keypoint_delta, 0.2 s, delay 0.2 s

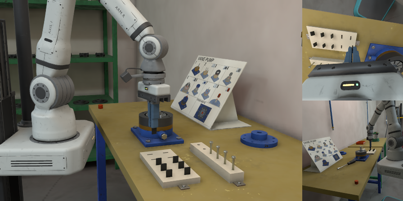R 8 259 914, 0 100 -1, -51 1 86, 3. Base. Camera 368, 0 20 98, 100 0 0

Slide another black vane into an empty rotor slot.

R501479568501500509497499495 B500500500
